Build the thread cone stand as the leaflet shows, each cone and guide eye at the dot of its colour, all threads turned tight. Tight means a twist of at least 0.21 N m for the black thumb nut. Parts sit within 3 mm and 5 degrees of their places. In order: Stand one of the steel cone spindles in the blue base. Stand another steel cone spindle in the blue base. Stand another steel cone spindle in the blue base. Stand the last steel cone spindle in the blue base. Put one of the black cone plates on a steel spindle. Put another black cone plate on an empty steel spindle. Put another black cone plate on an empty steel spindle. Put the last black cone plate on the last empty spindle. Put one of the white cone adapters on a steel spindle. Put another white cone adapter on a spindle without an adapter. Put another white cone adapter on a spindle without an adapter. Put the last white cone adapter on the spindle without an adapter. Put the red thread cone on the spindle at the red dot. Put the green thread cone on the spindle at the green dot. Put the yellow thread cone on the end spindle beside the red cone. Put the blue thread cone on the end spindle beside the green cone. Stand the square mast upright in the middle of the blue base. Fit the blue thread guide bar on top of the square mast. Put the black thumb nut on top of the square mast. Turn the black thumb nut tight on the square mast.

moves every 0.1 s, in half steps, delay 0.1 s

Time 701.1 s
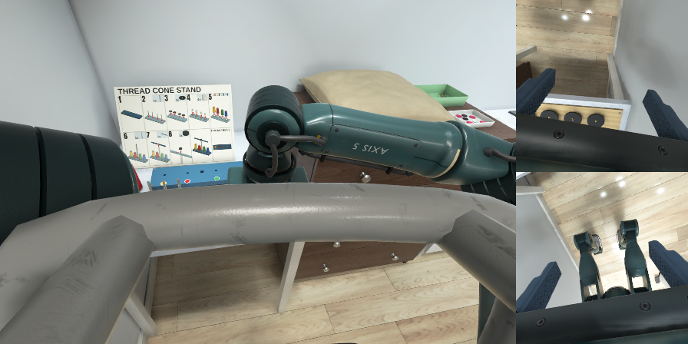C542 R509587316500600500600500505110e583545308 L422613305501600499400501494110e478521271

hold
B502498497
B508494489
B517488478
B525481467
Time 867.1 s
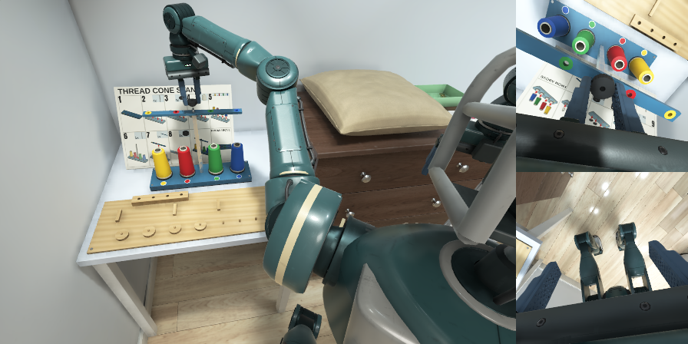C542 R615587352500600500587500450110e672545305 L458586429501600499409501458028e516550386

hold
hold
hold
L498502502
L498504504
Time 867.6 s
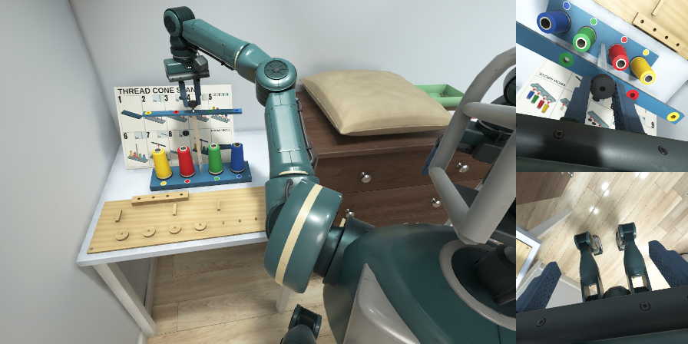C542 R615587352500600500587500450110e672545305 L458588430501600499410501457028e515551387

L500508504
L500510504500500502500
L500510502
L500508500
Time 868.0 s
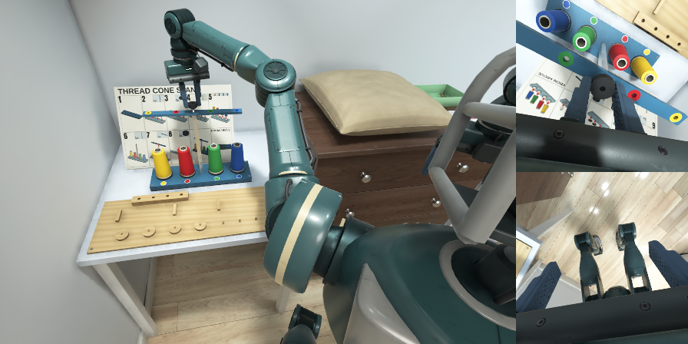C542 R615587352500600500587500450110e672545305 L457589430500600499410500457028e516552387

L500508498
L500510500
L500508500
L500506500
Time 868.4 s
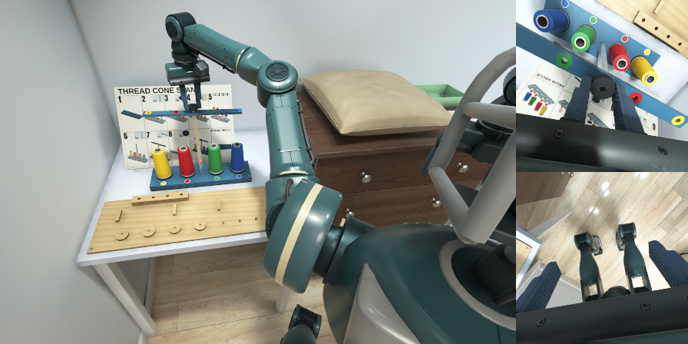C542 R615587352500600500587500450110e672545305 L457591430500600499410500457028e516553388

L500500500
hold
hold
hold
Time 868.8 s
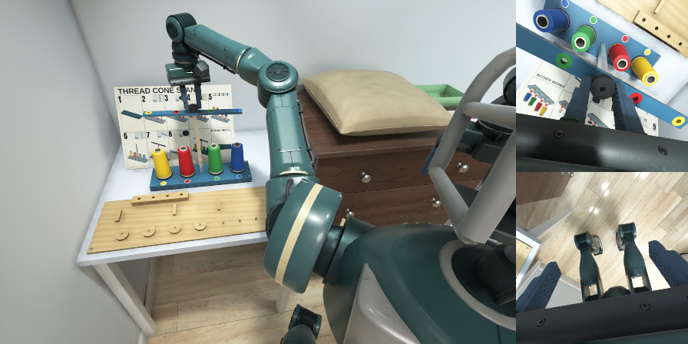C542 R615587352500600500587500450110e672545305 L457591430500600499410500457028e517553388

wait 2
L498500500500536500500
L498500500500574498500
L500500500500600498500
L500500500500612500500
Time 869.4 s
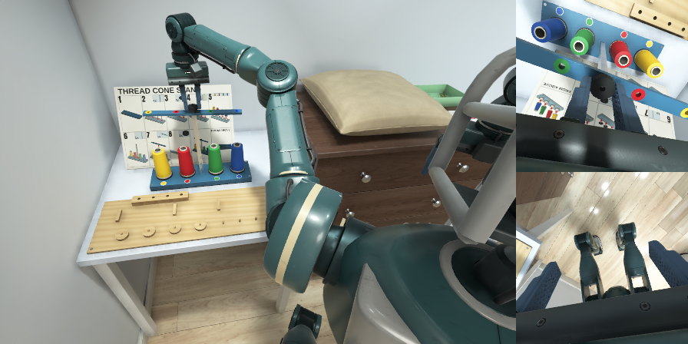C542 R615587352500600500587500450110e672545305 L457591430501600499402501481028e516552387

L500500500500618500500
L500500500500616500500
L498500500500588502500
L500500500500560502500
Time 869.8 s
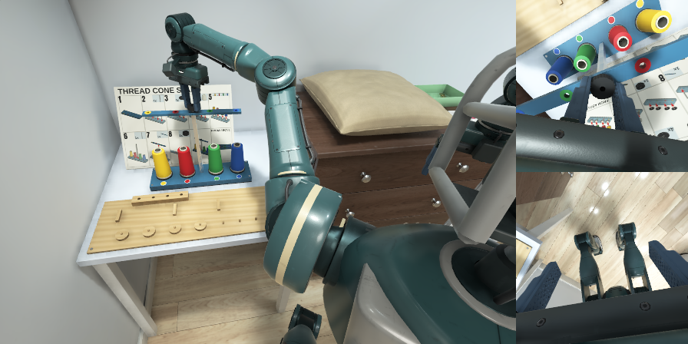C542 R615587352500600500587500450110e672545305 L457591430501600499419502558028e515550386

L500500500500544502500
L500500500500540502500e500488494
L498500500500538502500
L498500500500544500500
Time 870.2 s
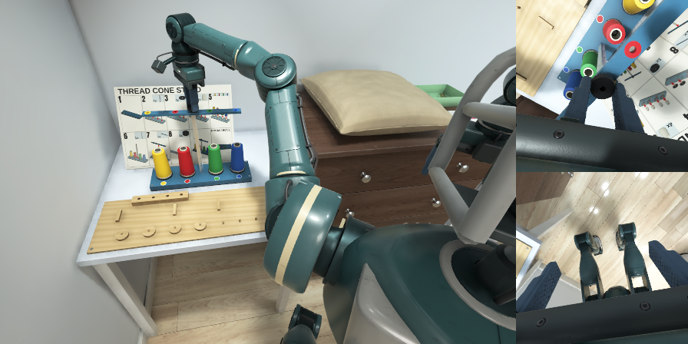C542 R615587352500600500587500450110e672545305 L457591430501600499446501584028e516548385

L500500502500572500500
L500500500500600500500
L500500500502616500500
L498500500502620500500
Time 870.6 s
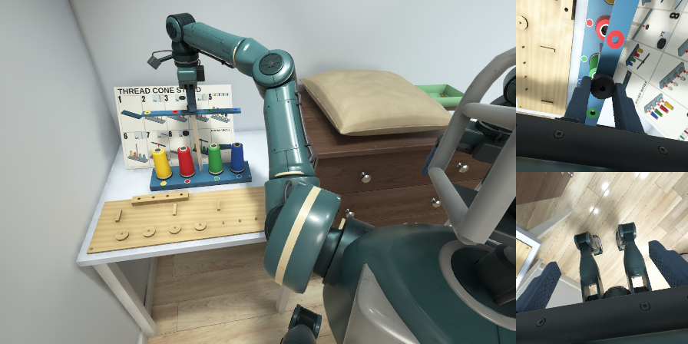C542 R615587352500600500587500450110e672545305 L457591430500600499493501600028e515546384

L500500502500622500500
L500500502500620500500e489478485
L500498500500618500500
L498498500502620500500
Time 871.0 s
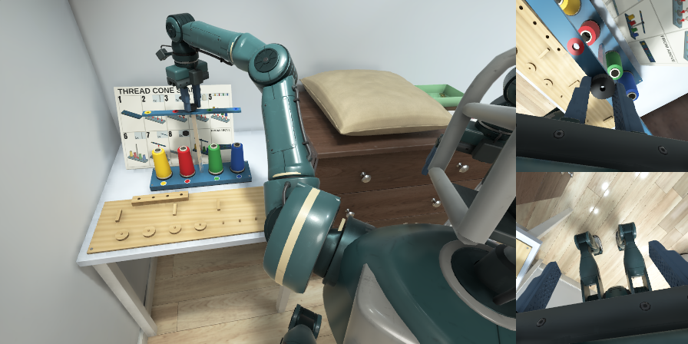C542 R615587353500600500587500450110e672545305 L457591430501600499572500570028e513542381

L498498500502620500500
L498498500500620502500
L500498500500620502500
L500498500500620502500
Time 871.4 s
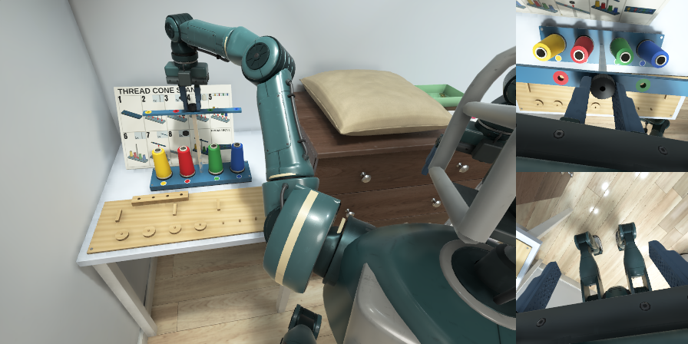C542 R615587352500600500587500450110e672545305 L457591430501600499600499491028e510539378

L498498500502620500500e478482479
L498498500502614500500
L500498500502588502500
L500498500500558502500
